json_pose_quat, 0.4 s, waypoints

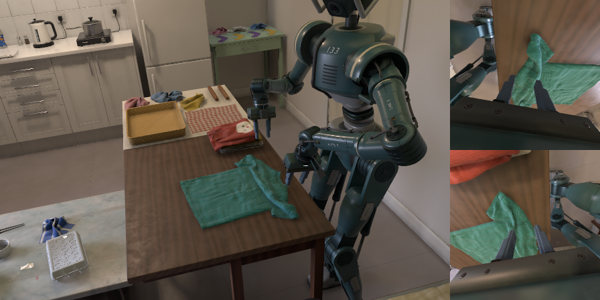R 297 -193 902, 7 25 -97, -100 0 -7, 39. L 300 175 901, 11 -35 -93, 99 -1 12, 40. Base. Camera 733 1238 1656, -16 -86 -48, -97 23 -9
{"right": {"position": [0.297, -0.193, 0.902], "rotation": [0.115, -0.705, 0.696, 0.065], "gripper": 0.039}, "left": {"position": [0.300, 0.175, 0.901], "rotation": [0.168, 0.706, 0.683, -0.083], "gripper": 0.040}, "base": [0.000, 0.000, 0.000]}

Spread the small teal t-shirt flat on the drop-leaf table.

{"right": {"position": [0.302, -0.190, 0.907], "rotation": [0.099, -0.704, 0.699, 0.077]}, "left": {"position": [0.305, 0.171, 0.905], "rotation": [0.137, 0.700, 0.696, -0.085]}}
